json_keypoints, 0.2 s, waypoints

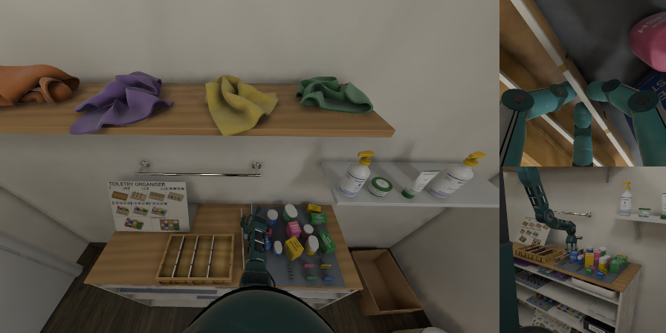R 520 62 41, 0 -4 -100, -80 -60 2, 13, tips 0 -15 153, 12 7 153, -13 8 152. Base. Head 8 44. Camera 112 11 943, 71 10 -69, 14 -99 0
{"arm": {"points": [519.2, 67.1, 160.7, 532.8, 72.2, 40.5, 506.6, 52.3, 41.1], "thumb": [0.0, -14.9, 152.5], "index": [12.2, 7.0, 152.8], "middle": [-13.3, 7.7, 152.5]}, "base": [0.0, 0.0, 0.000], "head": [0.139, 0.767]}

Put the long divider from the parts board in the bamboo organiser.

{"arm": {"points": [519.1, 67.1, 160.8, 529.0, 69.3, 40.6, 510.2, 55.1, 41.1], "thumb": [0.0, -9.9, 152.5], "index": [7.2, 4.0, 152.8], "middle": [-9.3, 4.7, 152.5]}}
